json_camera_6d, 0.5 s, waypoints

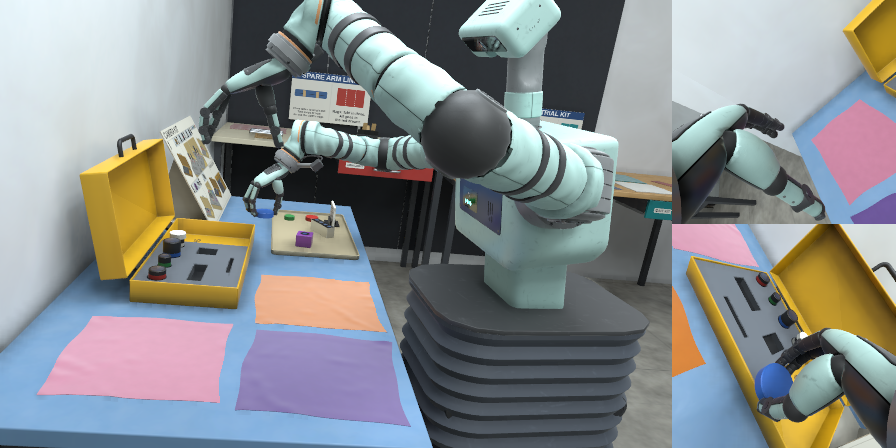R -169 -30 1328, -10 95 28, -89 4 -45, 38, tips 12 13 104, 19 63 105, 4 63 105. L -130 -121 791, -10 96 27, 98 5 19, 81, tips 13 10 103, 18 -89 104, 3 -90 105. Base. Camera 488, 11 -96 -28
{"right": {"position": [-0.169, -0.030, 1.328], "rotation": [0.444, 0.296, -0.846, -0.890, 0.040, -0.454], "gripper": 0.038, "thumb": [0.012, 0.013, 0.104], "index": [0.019, 0.063, 0.105], "middle": [0.004, 0.063, 0.105]}, "left": {"position": [-0.130, -0.121, 0.791], "rotation": [-0.170, -0.289, 0.942, 0.980, 0.051, 0.193], "gripper": 0.081, "thumb": [0.013, 0.010, 0.103], "index": [0.018, -0.089, 0.104], "middle": [0.003, -0.090, 0.105]}, "base": [0.000, 0.000, 0.000]}

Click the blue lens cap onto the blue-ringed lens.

{"right": {"position": [-0.253, -0.025, 1.275], "rotation": [0.370, 0.298, -0.880, -0.923, 0.011, -0.385], "gripper": 0.023, "thumb": [0.015, 0.034, 0.100], "index": [0.018, 0.050, 0.102], "middle": [0.004, 0.055, 0.103]}, "left": {"position": [-0.130, -0.120, 0.791], "rotation": [-0.170, -0.290, 0.942, 0.980, 0.052, 0.193], "gripper": 0.081, "thumb": [0.013, 0.010, 0.103], "index": [0.018, -0.089, 0.104], "middle": [0.003, -0.090, 0.105]}, "base": [0.000, 0.000, 0.000]}
